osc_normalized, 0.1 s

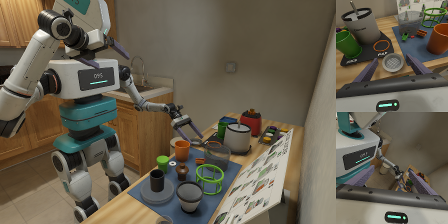R 331 -65 483, -24 88 -41, 88 38 29, 128. L 545 328 26, 81 -15 -56, -18 -98 0, 104. Base. Camera 938 -573 531, -52 79 -33, 83 55 1

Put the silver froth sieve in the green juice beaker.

[0.000, 0.000, 0.000, 0.000, 0.000, 0.000, -1.00, 0.005, -0.001, -0.006, 0.000, 0.000, 0.000, -0.16, 0.000, 0.000, 0.000]
